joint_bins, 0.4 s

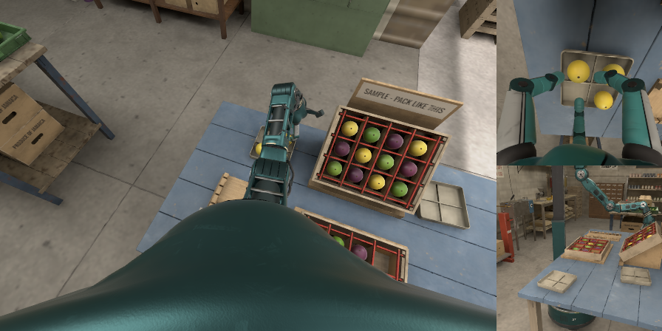R joints 13 39 61 -22 -67 -146, 621 -162 92, -2 0 -100, -71 70 1, 53, tips 0 -35 152, 30 18 152, -30 17 152. Torso joints 773. Base. Camera 95 -1 799, 47 -1 -88, -1 -100 0

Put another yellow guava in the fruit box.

128 129 116 126 138 132 92 128 128 128 128 128 128 128 128 128 128 128 128 128
